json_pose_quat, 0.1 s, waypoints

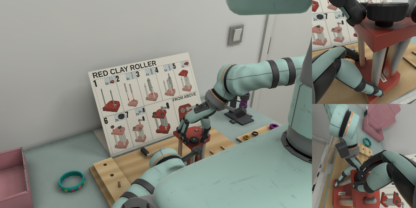R 396 -175 158, -1 -2 -100, 51 86 -2, 31, tips 13 17 105, 18 61 105, 3 61 106. L 435 -176 36, -1 -68 -74, -100 0 2, 76, tips 15 6 104, 20 -81 107, 5 -84 107. Base. Camera -91 240 614, 76 -45 -48, -51 -86 0
{"right": {"position": [0.396, -0.175, 0.158], "rotation": [0.001, -0.265, -0.964, 0.011], "gripper": 0.031, "thumb": [0.013, 0.017, 0.105], "index": [0.018, 0.061, 0.105], "middle": [0.003, 0.061, 0.106]}, "left": {"position": [0.435, -0.176, 0.036], "rotation": [0.262, 0.663, -0.655, 0.251], "gripper": 0.076, "thumb": [0.015, 0.006, 0.104], "index": [0.020, -0.081, 0.107], "middle": [0.005, -0.084, 0.107]}, "base": [0.000, 0.000, 0.000]}

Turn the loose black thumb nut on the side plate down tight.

{"right": {"position": [0.399, -0.175, 0.159], "rotation": [0.002, -0.071, -0.997, 0.003], "gripper": 0.019, "thumb": [0.013, 0.024, 0.105], "index": [0.018, 0.057, 0.105], "middle": [0.003, 0.055, 0.105]}, "left": {"position": [0.436, -0.174, 0.033], "rotation": [0.253, 0.663, -0.657, 0.253], "gripper": 0.061, "thumb": [0.009, -0.041, 0.100], "index": [0.018, -0.063, 0.109], "middle": [0.005, -0.066, 0.106]}}
